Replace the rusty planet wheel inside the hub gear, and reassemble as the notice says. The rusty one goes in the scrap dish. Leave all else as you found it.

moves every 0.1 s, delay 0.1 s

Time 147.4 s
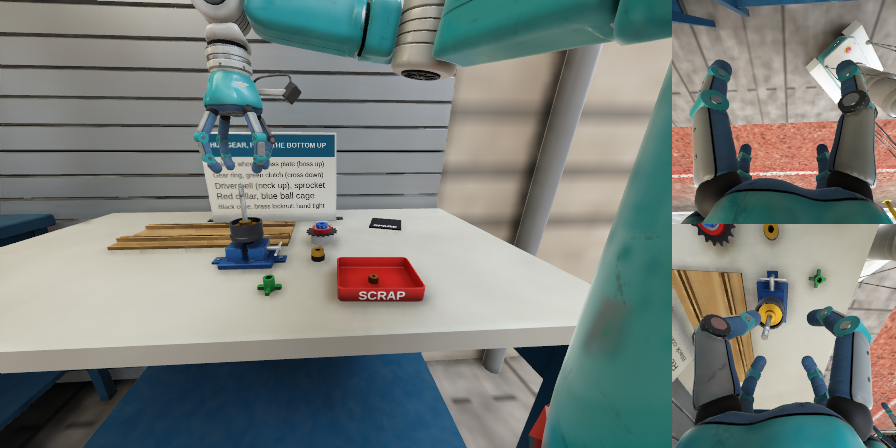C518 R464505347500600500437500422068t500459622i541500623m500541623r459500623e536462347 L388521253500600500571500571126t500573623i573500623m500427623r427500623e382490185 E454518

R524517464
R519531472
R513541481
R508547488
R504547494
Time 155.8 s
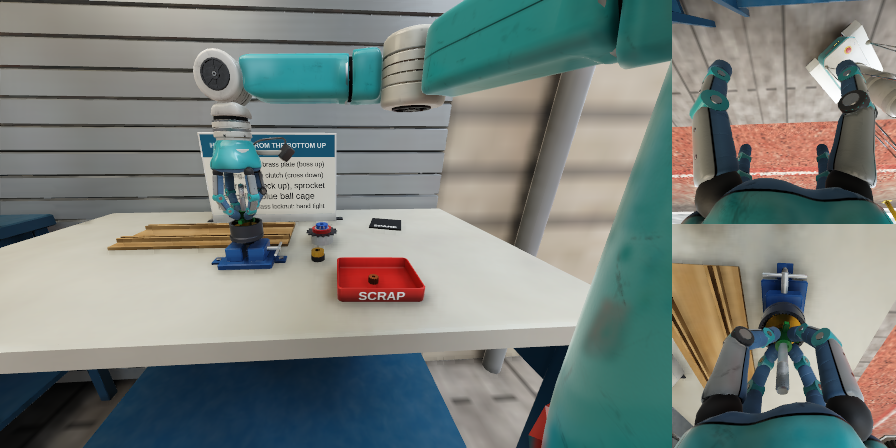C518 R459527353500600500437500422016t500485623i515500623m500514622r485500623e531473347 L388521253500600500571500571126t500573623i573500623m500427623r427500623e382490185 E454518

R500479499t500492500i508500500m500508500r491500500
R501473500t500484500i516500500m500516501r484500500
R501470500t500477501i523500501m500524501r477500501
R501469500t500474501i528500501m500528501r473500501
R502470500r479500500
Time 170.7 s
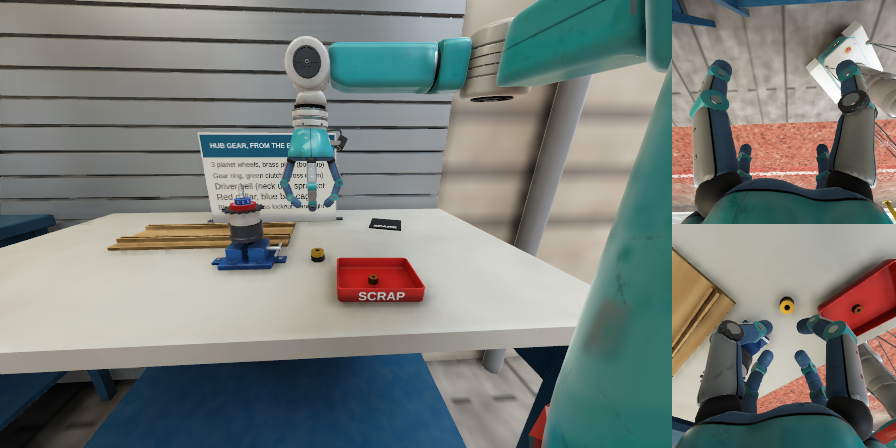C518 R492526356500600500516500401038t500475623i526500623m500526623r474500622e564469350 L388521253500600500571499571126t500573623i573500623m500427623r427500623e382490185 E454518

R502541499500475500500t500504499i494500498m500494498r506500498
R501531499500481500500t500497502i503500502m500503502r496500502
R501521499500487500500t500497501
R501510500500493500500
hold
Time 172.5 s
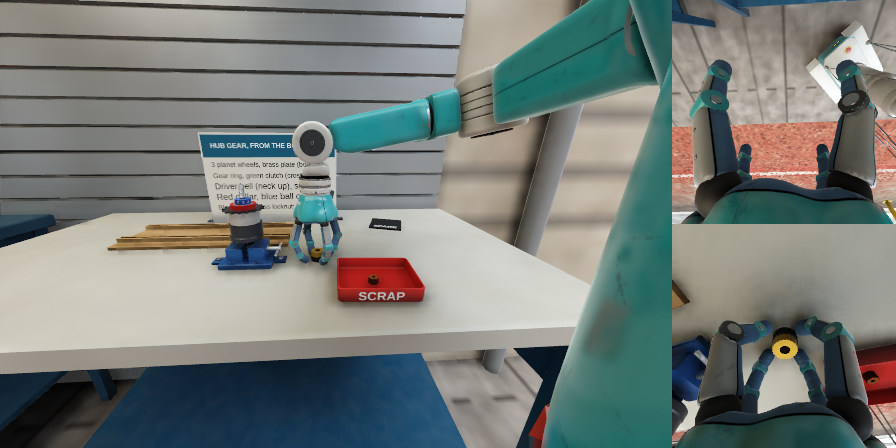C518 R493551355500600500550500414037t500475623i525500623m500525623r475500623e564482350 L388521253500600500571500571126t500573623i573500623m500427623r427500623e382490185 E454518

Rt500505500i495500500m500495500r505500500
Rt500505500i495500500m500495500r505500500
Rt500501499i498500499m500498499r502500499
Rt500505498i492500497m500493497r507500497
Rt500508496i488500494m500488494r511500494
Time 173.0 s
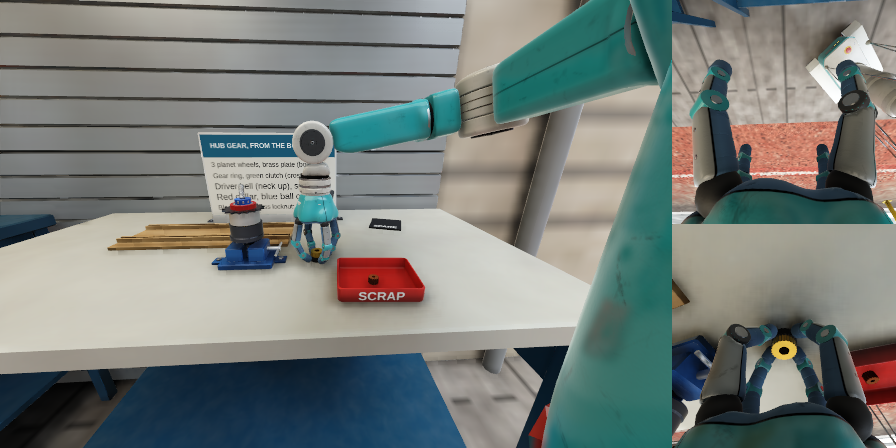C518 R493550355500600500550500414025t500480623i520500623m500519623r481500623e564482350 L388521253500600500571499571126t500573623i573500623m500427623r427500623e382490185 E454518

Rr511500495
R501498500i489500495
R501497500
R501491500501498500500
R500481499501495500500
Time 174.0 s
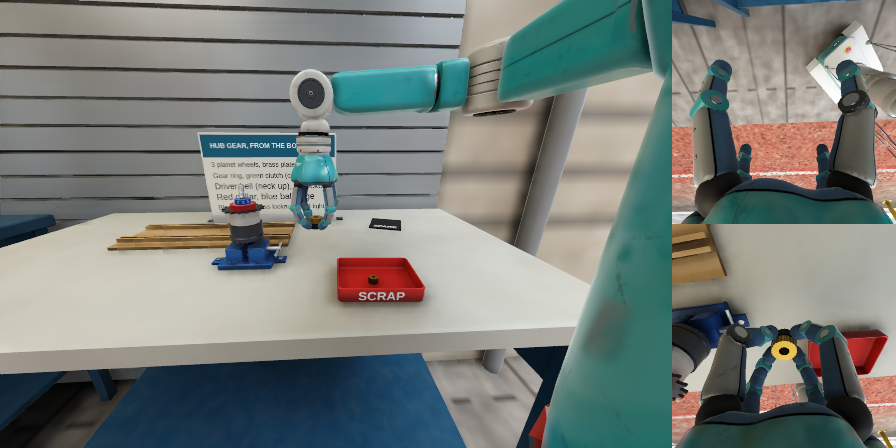C518 R492530356500600500567500426022t500482622i518500622m500518622r482500622e565474350 L388521253500600500571500571126t500573623i573500623m500427623r427500623e382490185 E454518

R492446499500483500500e491477499
R483452498499484500500
R474463498500485500500
R464476497500485500500
R454488497500484500500
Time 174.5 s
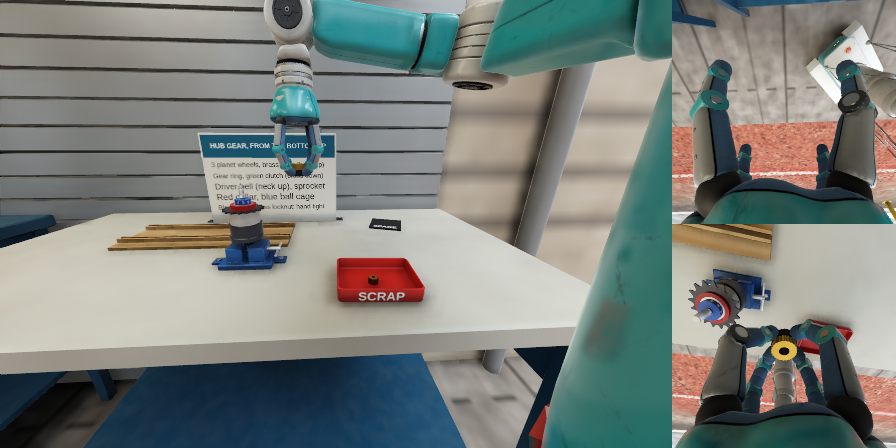C518 R483507355500600500586500449022t500482622i518500622m500518622r483500622e557465350 L388521253500600500571500571126t500573623i573500623m500427623r427500623e382490185 E454518

R451498496500484500500
R454503496500486500500
R465506497501488500500
R478510498501491501500
R490509499500495501500
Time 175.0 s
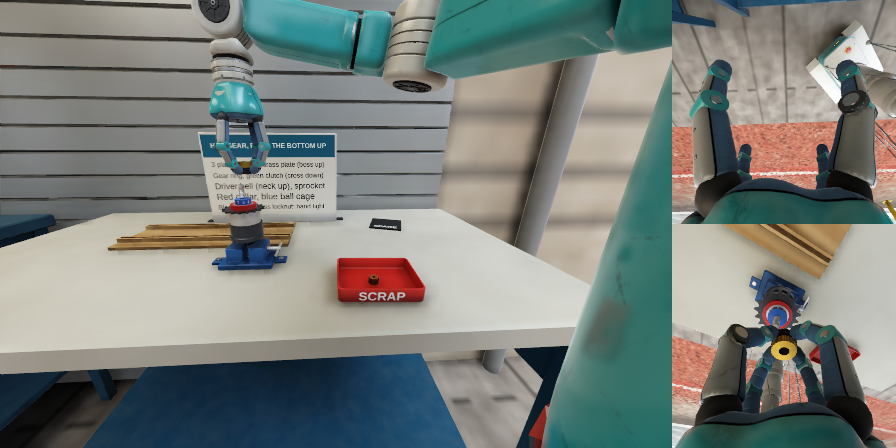C518 R461508354501600500596499473022t500482622i518500622m500518622r483500622e533466347 L388521253500600500571499571126t500573623i573500623m500427623r427500623e383490185 E454518

R497505499
hold
R501498499501500500500
hold
R501498500
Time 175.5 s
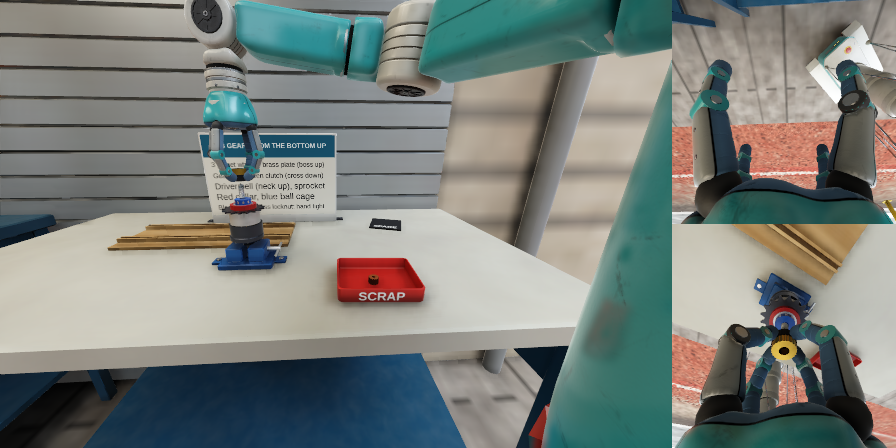C518 R459510353500600500597500476022t500482622i518500622m500518622r483500622e531467346 L388521253500600500571499571126t500573623i573500623m500427623r427500623e382490185 E454518

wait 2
R501499499
R501501499
R501502499
R500503499
R500503499
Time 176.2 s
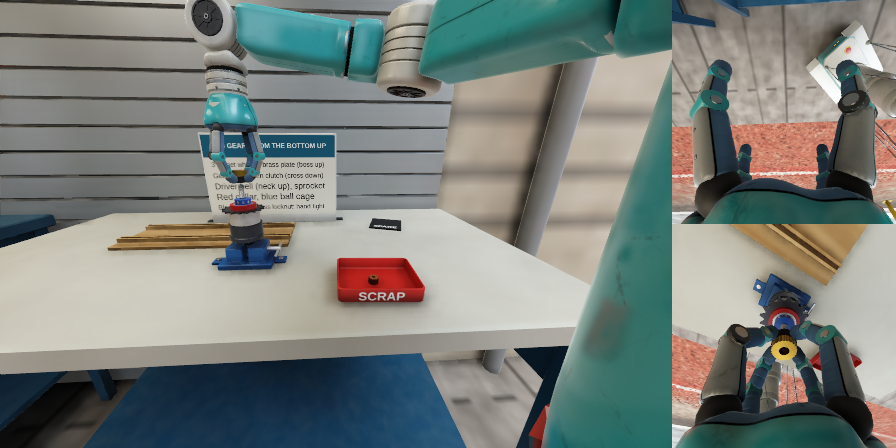C518 R459511354500600500597500476022t500482622i518500622m500518622r483500622e531468346 L388521253500600500571500571126t500573623i573500623m500427623r427500623e382490185 E454518

R501503499
R501503499
R501504499
R500504499
R501503499
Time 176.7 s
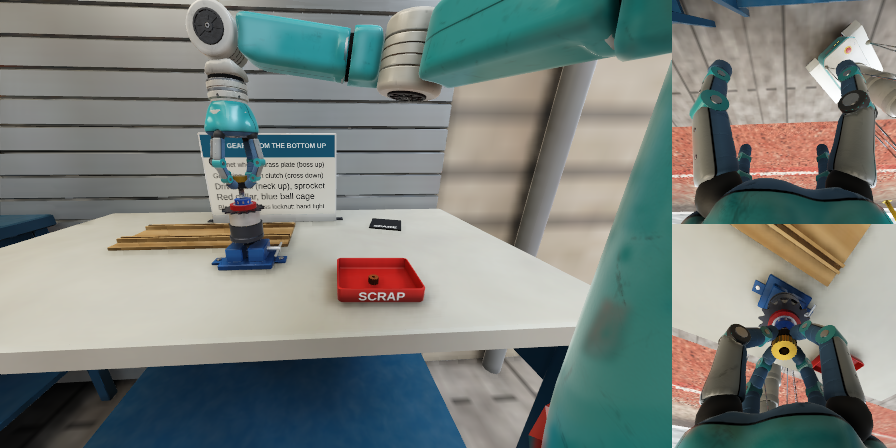C518 R459514354500600500597500476022t500482622i518500622m500518622r483500622e531469346 L388521253500600500571499571126t500573623i573500623m500427623r427500623e382490185 E454518

R501503499
R501503500
R500503500
R500503499
R501503499
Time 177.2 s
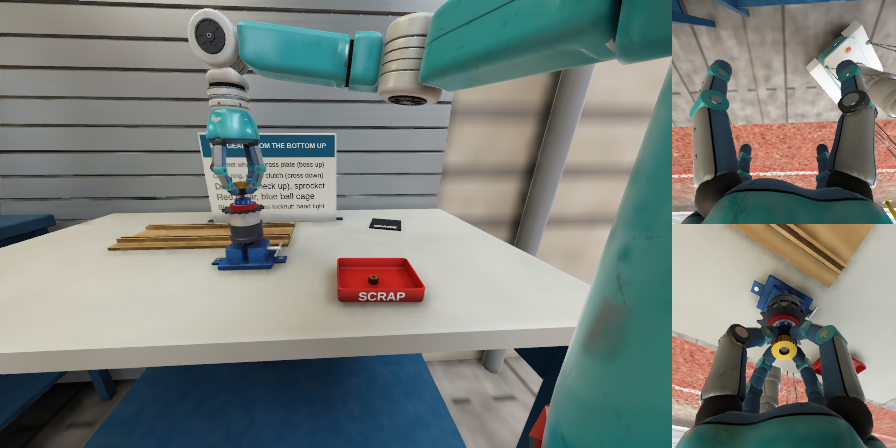C518 R459516354500600500597500476022t500482622i518500622m500518622r483500622e531471346 L388521253500600500571500571126t500573623i573500623m500427623r427500623e382490185 E454518

R501503499
hold
hold
R500500500500508500500e500497500
R500500500500519500500
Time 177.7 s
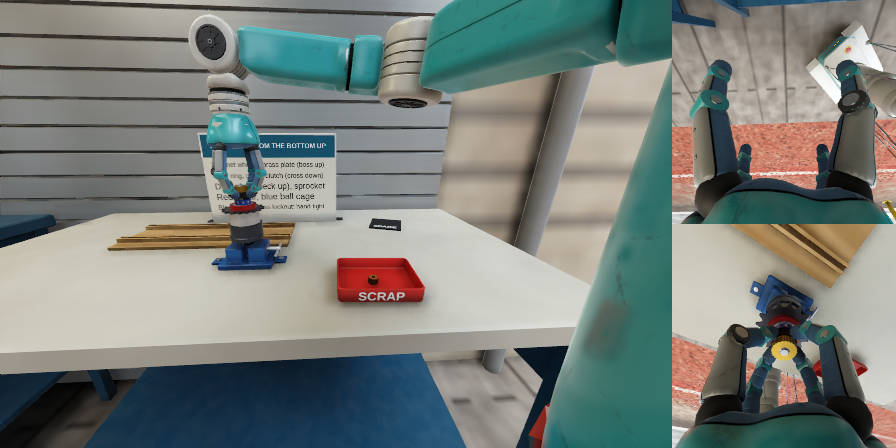C518 R459518354500600500597500476022t500482622i518500622m500518622r483500622e531471347 L388521253500600500571500571126t500573623i573500623m500427623r427500623e382490185 E454518

R500500499500535500500
R500500500499548500500
R500500500499555500500
R500500500500556500500
R500500500500556500500e501498500
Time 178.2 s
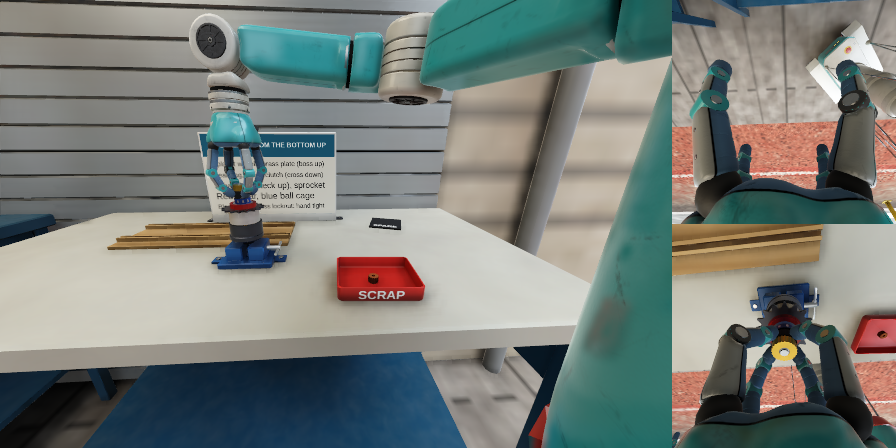C518 R459517354500600500561500421022t500483622i518500622m500518622r483500622e531471347 L388520253500600500571499571126t500573623i573500623m500427623r427500623e382490185 E454518

R500500500500557500500
R500500500500557500500
R500500500500557499500m500484492
R500500500499556499500e499498500
R501500500500557500500
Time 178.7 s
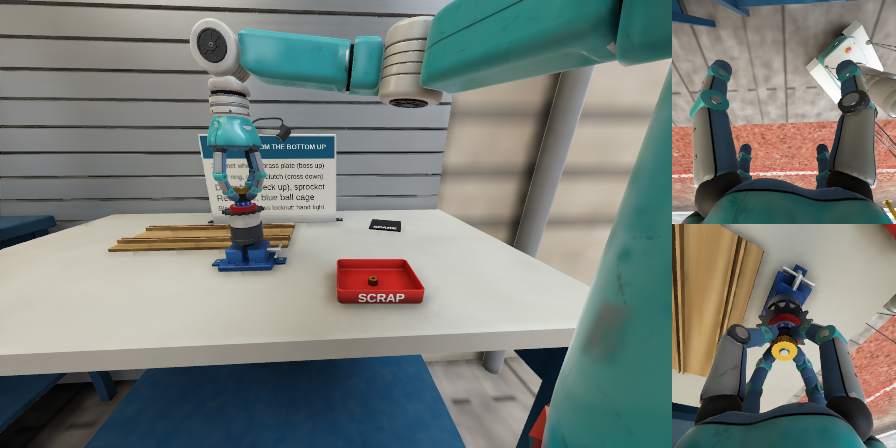C518 R459519354500600500473500404022t500482622i518500622m500518622r483500622e531471347 L388522253500600500571500571126t500573623i573500623m500427623r427500623e382491185 E454518

R501500500500557500500
R501500500500557500500
R501500500500557500500
R501500500500557500500e500498501
R501500500499557500500
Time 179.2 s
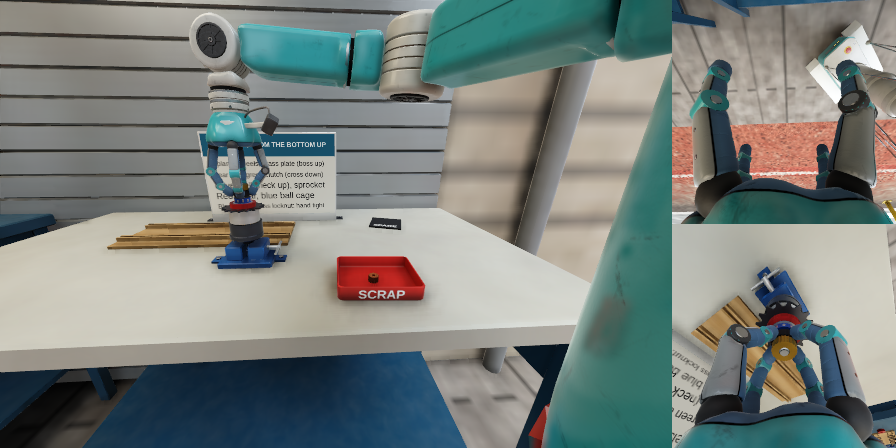C518 R459517354500600500401500484022t500482622i518500622m500518622r483500622e531470347 L388520253500600500571499571126t500573623i573500623m500427623r427500623e382490185 E454518

R501500500499557500500
R501500499500557500500
R501500499500556499500
R501500499500556500500e500498501
R500500499500556500500
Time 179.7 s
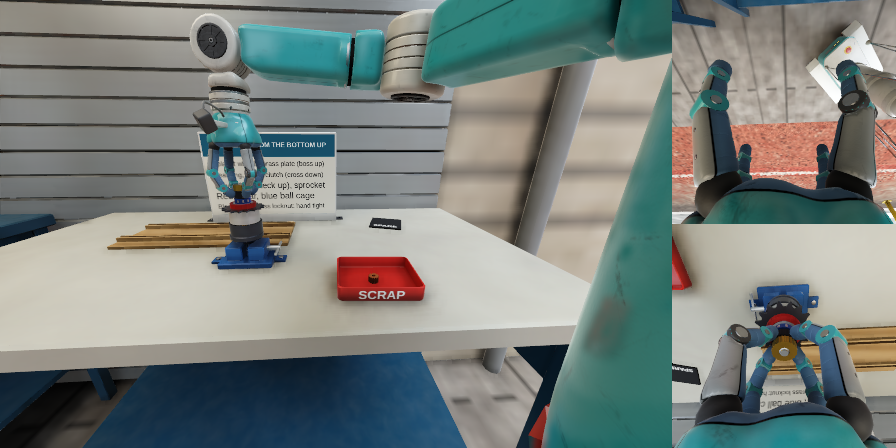C518 R459517354500600500436500577022t500482622i518500622m500518622r483500622e531469347 L388520253500600500571500571126t500573623i573500623m500427623r427500623e382490185 E454518

R500500499500556500500
R500500499499557500500
R500500499499556500500e500499501
R500500499500556500500
R500500499500556500500
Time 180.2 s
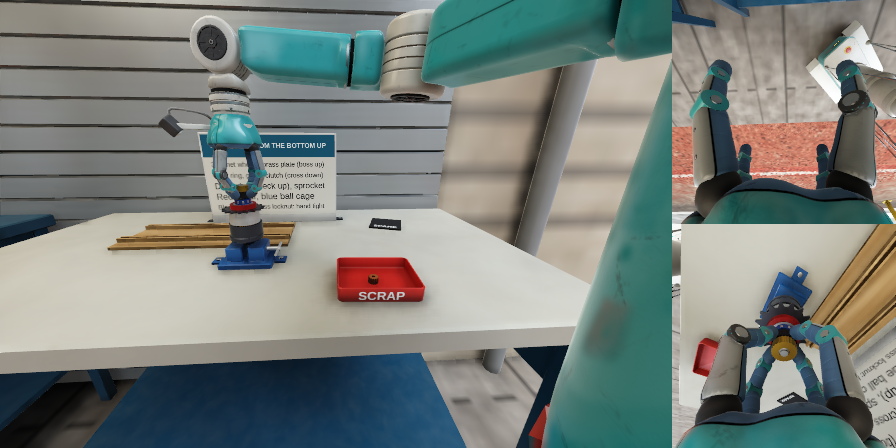C518 R459518354500600500534500594022t500482622i518500622m500518622r483500622e531469347 L388521253500600500571500571126t500573623i573500623m500427623r427500623e382490185 E454518

R500500499500553500500
R500500499500537500500
R500500499500518500500e500497500 Le500500501
R500500499500509500500
R500500499500507500500
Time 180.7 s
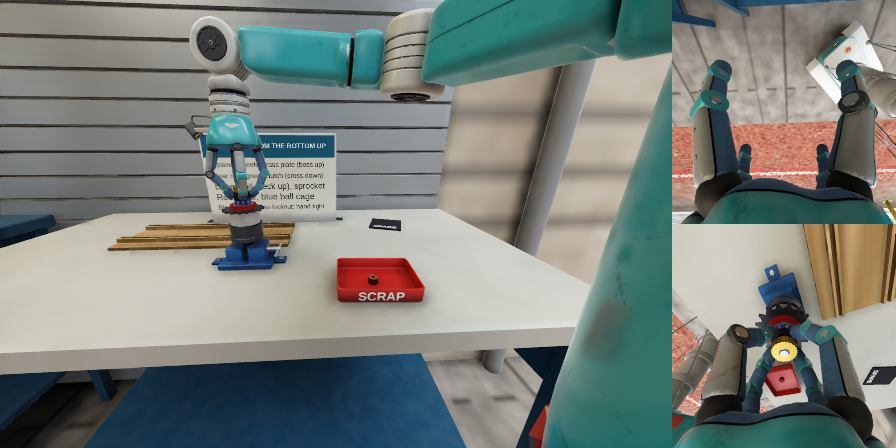C518 R459518354500600500589500545022t500482622i518500622m500518622r483500622e531469347 L388521253500600500571500571126t500573623i573500623m500427623r427500623e382490185 E454518

R500500499500506500500
R500500499500506500500
R500500499500507500500
R500500499500507500500
R500500499500507500500
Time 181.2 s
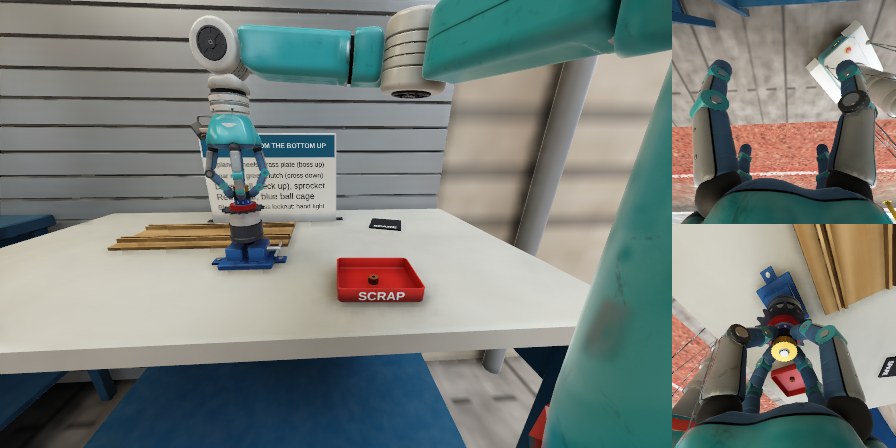C518 R459518354500600500594500533022t500482622i518500622m500518622r483500622e531468347 L388521253500600500571499571126t500573623i573500623m500427623r427500623e382490185 E454518

R500500499500507500500
R500500499500507500500
R500500499499506500500
R499501497499505500500e498492499 Le500500500
R497501494500505499500e495470494
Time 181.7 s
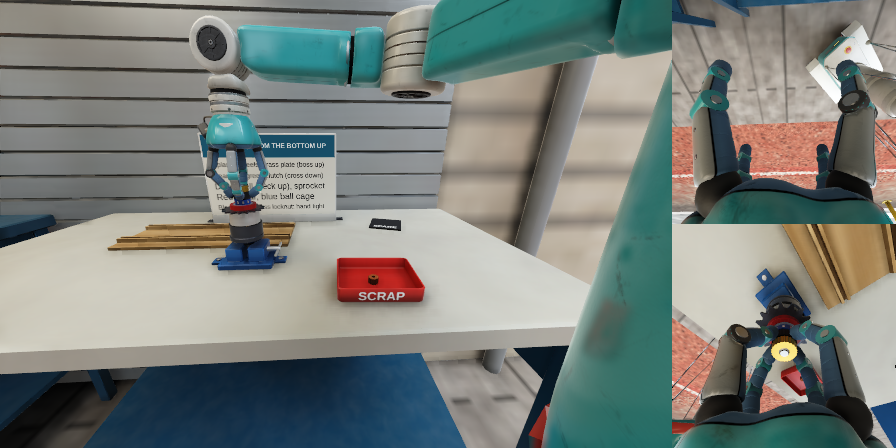C518 R459518354500600500598500520022t500482622i518500622m500518622r483500622e531468347 L388521253500600500571500571126t500573623i573500623m500427623r427500623e382490185 E454518

R498501497500506500500t500511494r514500493e495454490
R500500500500506501500r513500494e497463491
hold
R500500500
hold
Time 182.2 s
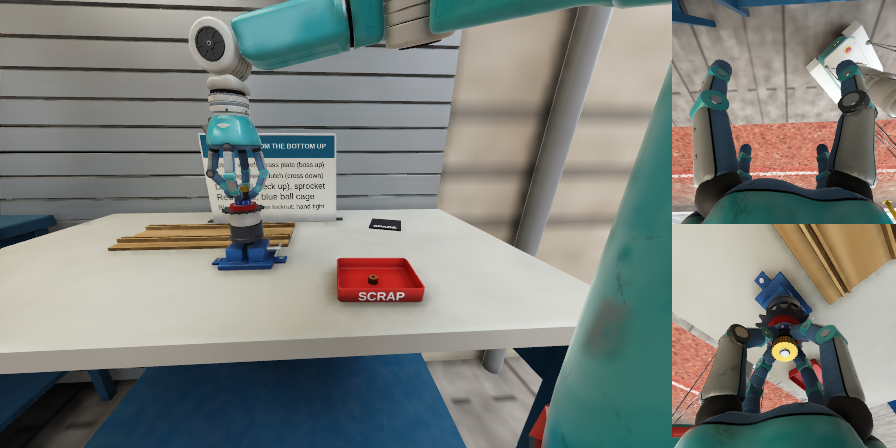C518 R459518354500600501600500510021t500483622i518500622m500518622r483500622e530453343 L388521253500600500571500571126t500573623i573500623m500427623r427500623e382490185 E454518

Rt500509496i486500494m501485493r512500495
Rt500504498i493500497m500493497r506500498
R500499500500499500500t500499500i501500500m500501500r499500500
R500498500500497500500t500498500i502500500m500502500r498500500
R500498500500495500500t500497500i503500500m500503500r497500500
R501498500500481500500
R501498499500460500500m500502500
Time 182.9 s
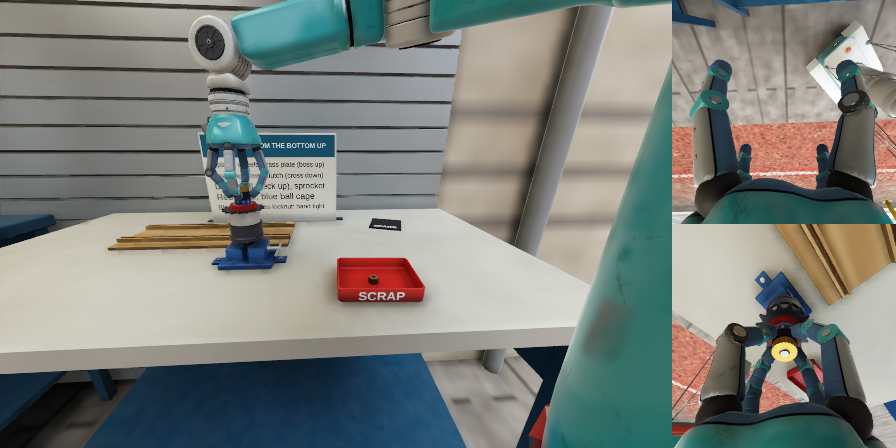C518 R459518354500600500599500513027t500480622i520500622m500521622r480500623e530453343 L388521253500600500571499571126t500573623i573500623m500427623r427500623e382490185 E454518

R501498499500447501500m500501500e501504502
R501498500500444501500t500499500i501500500m500501500r498500500
R501498500500443500500t500498500i502500500m500502500
R501499499501444500500t500497501i502500501m500502501r497500501e500504501
R500499499501444501500i502500501
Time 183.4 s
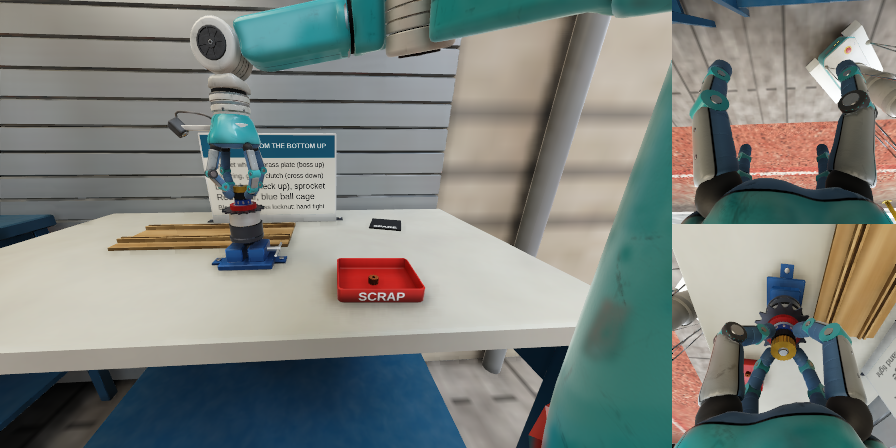C518 R459518354500600500551500586031t500478622i522500622m500522622r478500623e531456344 L388521253500600500571499571126t500573623i573500623m500427623r427500623e382490185 E454518

R501498499500443500500
R501498499500443500500r499500500
R500499500500444500500e500502500
R501499500500444500500
R500498499500443500500
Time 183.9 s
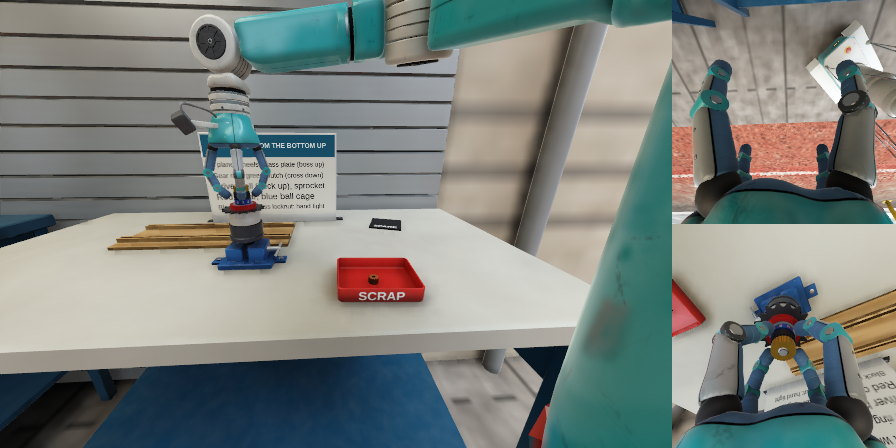C518 R459518354500600500451500587035t500476623i524500623m500524623r476500623e531458345 L388521253500600500571499571126t500573623i573500623m500427623r427500623e382490185 E454518

R501499499500443501500
R501498499501444501500e501502501
R501498499501443500500
R500498499500443500500
R501499499500444500500
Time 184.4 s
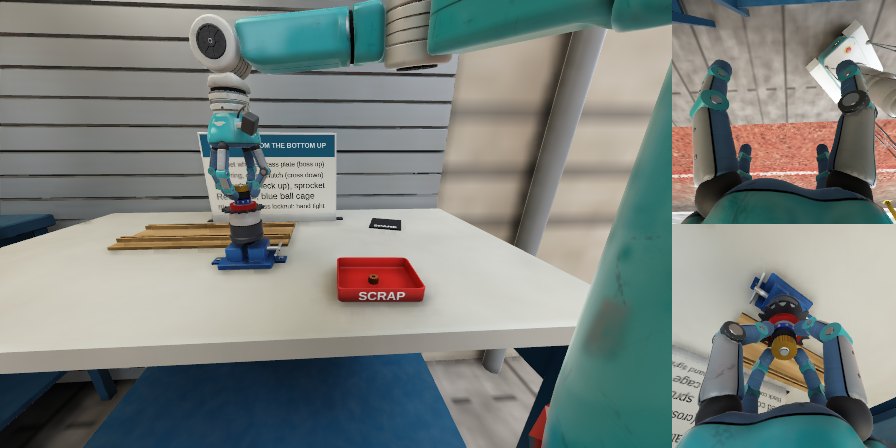C518 R459517354500600500400500502035t500476623i524500623m500524623r476500623e531460345 L388521253500600500571500571126t500573623i573500623m500427623r427500623e382490185 E454518

R501499500500443501500e501503501
R501499500500443500500
R501498499501443500500
R500499499501443501500e500503501
R501499500500444501500
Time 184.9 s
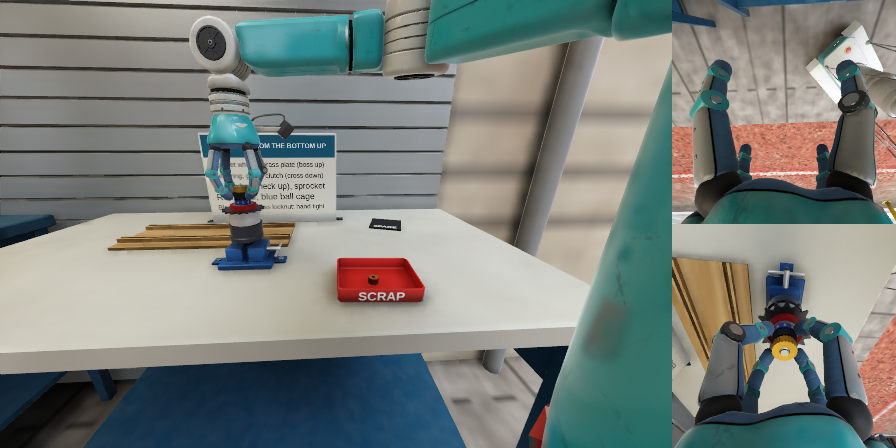C518 R459518354500600500449500414035t500476623i524500623m500524623r476500623e531463346 L388521253500600500571499571126t500573623i573500623m500427623r427500623e382490185 E454518

R501498499500444500500
R501499499500444500500e498503500
R500498499500460500500
R501498499501482500500
R501498499
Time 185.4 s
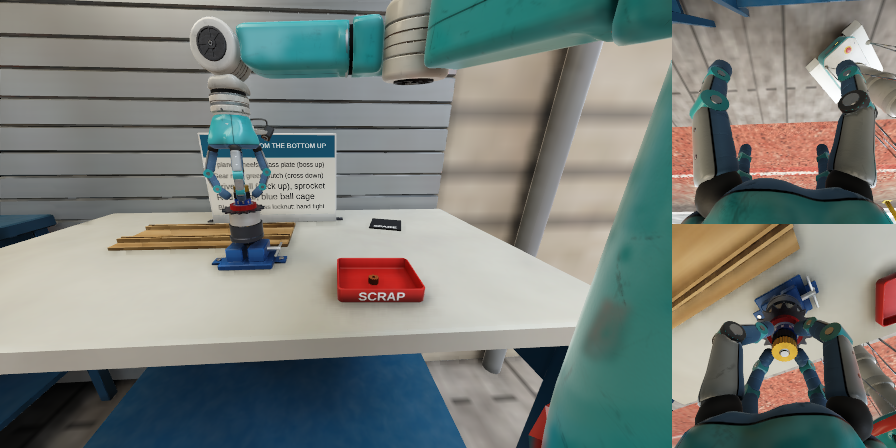C518 R459518354500600499540499408035t500476623i524500623m500524623r476500623e531464346 L388521253500600500571499571126t500573623i573500623m500427623r427500623e383490185 E454518

hold
Rt500501500i498500500m500498500r502500500
Rt500505500i495500500m500495500r505500500
Rm500495500
Rt500505500i495500500m500494500r505500500
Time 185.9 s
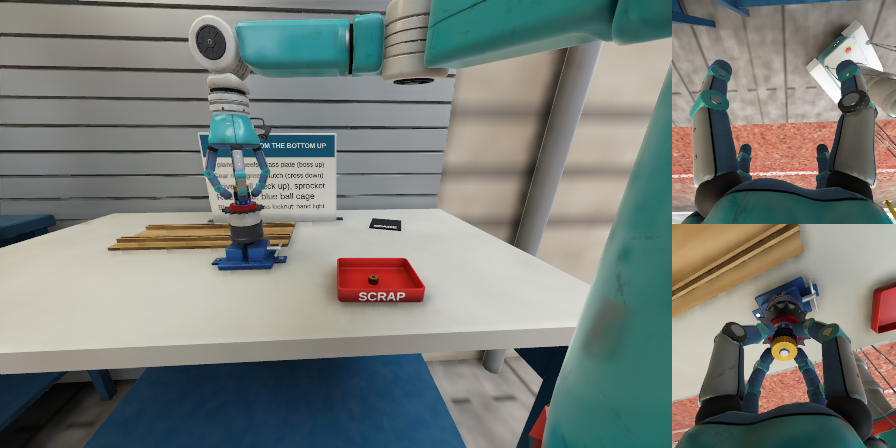C518 R459518354500600500543500410029t500479623i521500623m500522623r478500623e531464346 L388521253500600500571499571126t500573623i573500623m500427623r427500623e382490185 E454518

R500499500500501500500t500501500i497500499m500497499r503500499
R500499500500502500500t500505497i491500496m500491496r509500496
R500498500500504501500t500510495i485500492m500484492r515500493
R500498500500513501500t500511494i482500491m500482490r517500491
R500498500500525500500m500482491
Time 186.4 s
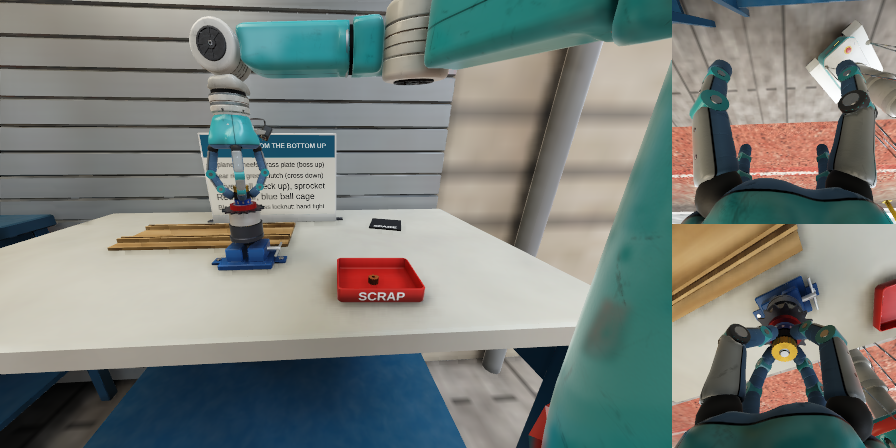C518 R459518354500600500538500408023t500482622i518500622m500519623r482500622e531464346 L388521253500600500571500571126t500573623i573500623m500427623r427500623e382490185 E454518

R500498499500538500500
R500497499500547500500t500509496e500494499
R500497500500552500500
R500498500500554500500
R500498499500554500500
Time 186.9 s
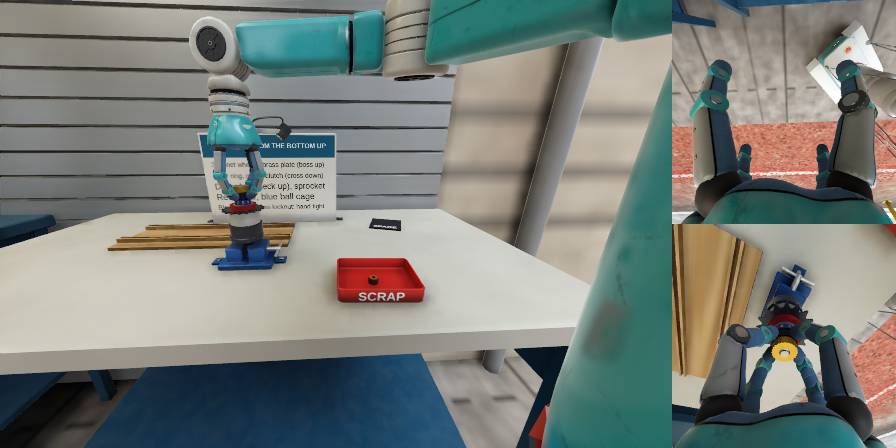C518 R459518354500600500462500408022t500482622i518500622m500518623r483500622e531463346 L388521253500600500571500571126t500573623i573500623m500427623r427500623e382490185 E454518

R500498500500553500500e500496499
R500498500500553500500
R500497500500554500500
R500498500500554500500e500496499
R500498500500554500500
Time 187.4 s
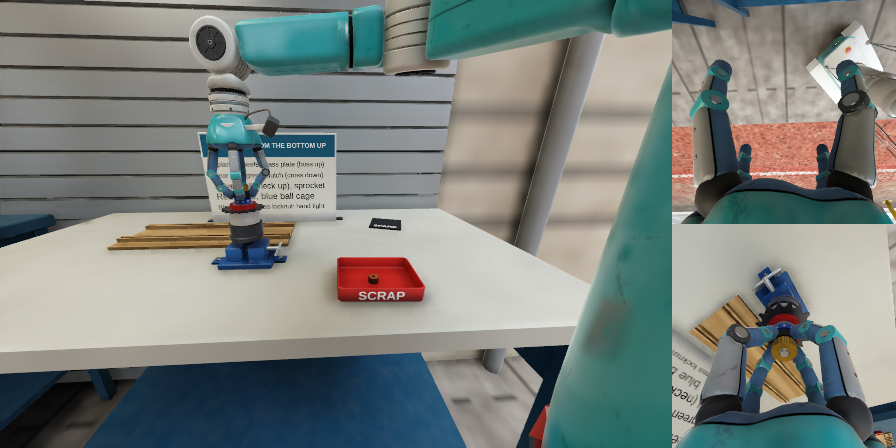C518 R459518354500600500402500481022t500482622i518500622m500518622r483500622e531461346 L388521253500600500571499571126t500573623i573500623m500427623r427500623e382490185 E454518

R500497500500554500500
R500498500500554500500e500496499
R500498500500553500500
R500498500500553501500
R500498500500554501500e500493499
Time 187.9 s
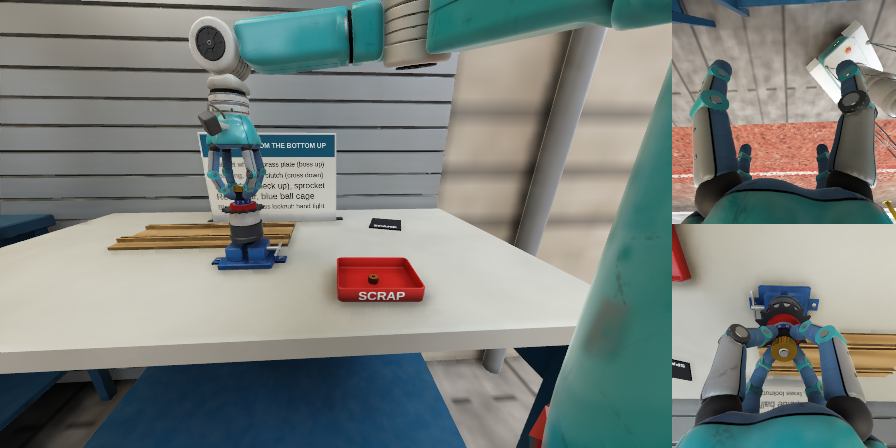C518 R459518354500600500430500572022t500482622i518500622m500518622r482500622e531459345 L388521253500600500571499571126t500573623i573500623m500427623r427500623e382490185 E454518

R500498500500554500500t500510495m500484492
R500498500500554500500
R500498500500554500500
R500498500500554500500
R500498500500554500500e498494498
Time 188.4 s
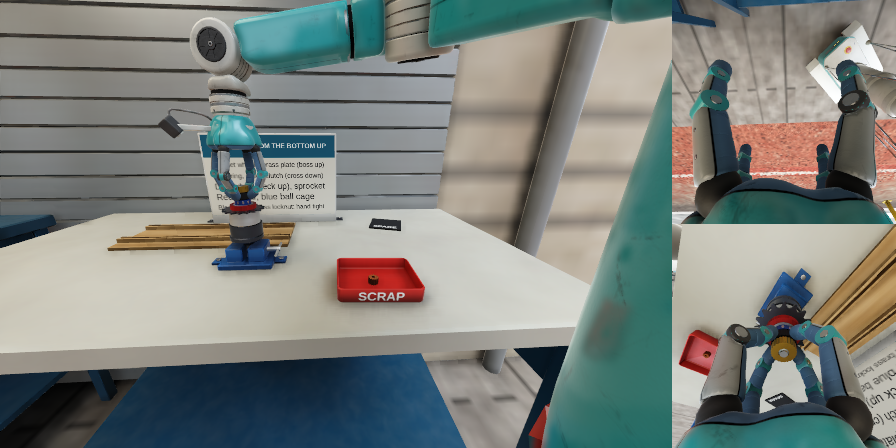C518 R459518354500600500522500597022t500482622i518500622m500518622r482500622e531457345 L388521253500600500571500571126t500573623i573500623m500427623r427500623e382490185 E454518

R500498500500553500500
R500498500500554500500
R500498500500554500500e499494498
R500498500500554500500
R500498500500538500500
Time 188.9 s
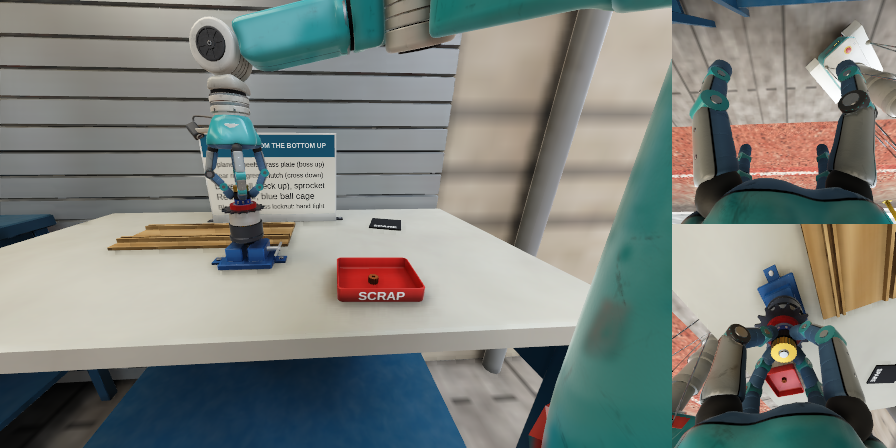C518 R459518354500600500594500535022t500482622i517500622m500518623r482500622e530454344 L388521253500600500571499571126t500573623i573500623m500427623r427500623e382490185 E454518

R500498500500517500500
hold
hold
Rt500507497i489500495m500489495r511500495
R500498500500498500500t500502499i497500499m500497499r503500499
R500498500500497500500t500499500i501500500m500501500r499500500
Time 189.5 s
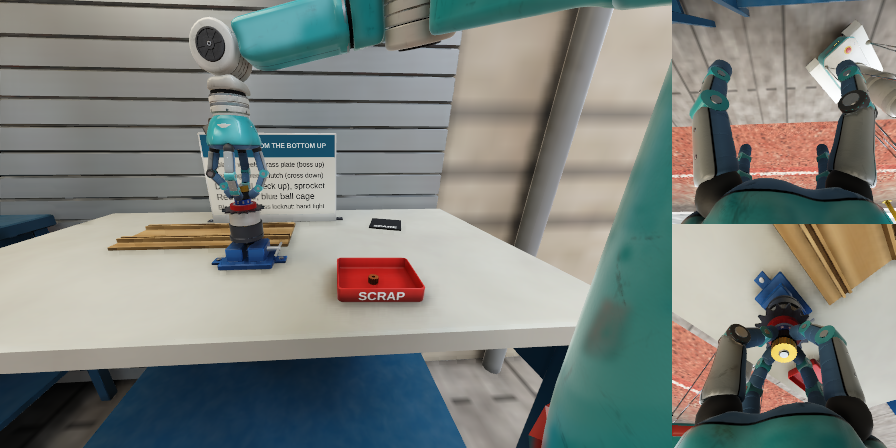C518 R459518354500600500599500511022t500482622i518500622m500518623r482500622e530454343 L388521253500600500571500571126t500573623i573500623m500427623r427500623e382490185 E454518

R500498500500492501500t500497500i502500500m500502500r498500500
R501498499500474501500t500496500i503500500m500503500r497500500
R501498499500455500500t500497500i503500500e501503501
R501499499500446500500
R501499499500443500500t500499500i503500500m500502500r498500500
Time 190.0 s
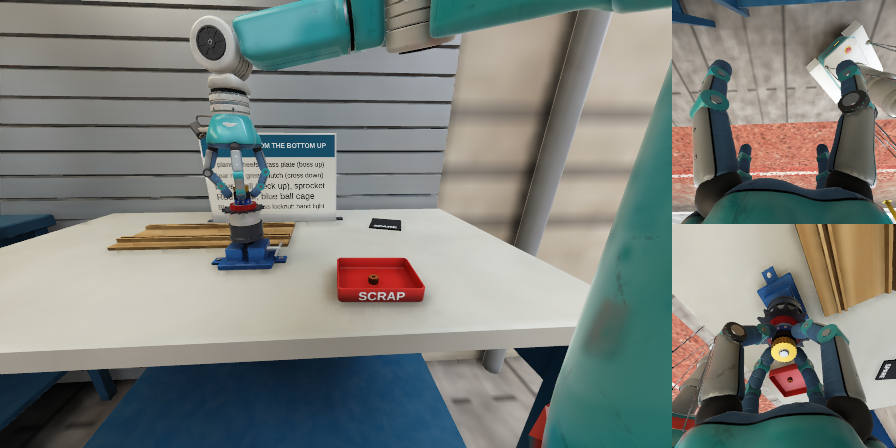C518 R459518354500600500589500546030t500478622i521500623m500522623r478500623e531455344 L388521253500600500571500571126t500573623i573500623m500427623r427500623e382490185 E454518

R501499500501443500500t500498501m500502500e501504501
R501499500501444501500i502500500
R501498499500443500500
R501499499500443500500t500499500i501500500m500501500r499500500
R500499499500443500500e500502500
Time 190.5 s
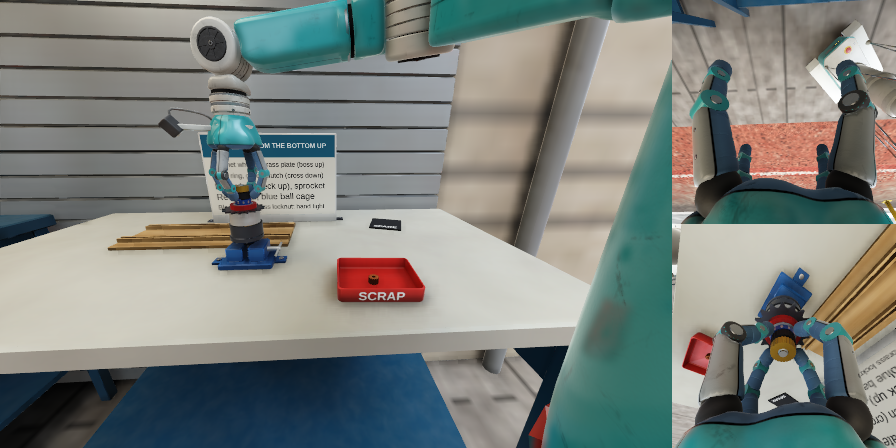C518 R459518354500600500505500600034t500476623i523500623m500524623r477500623e531458345 L388521253500600500571499571126t500573623i573500623m500427623r427500623e382490185 E454518

R501499499500443500500
R500497499500444501500
R501499500500444501500
R501499500501443500500e500502500
R501499499501443500500
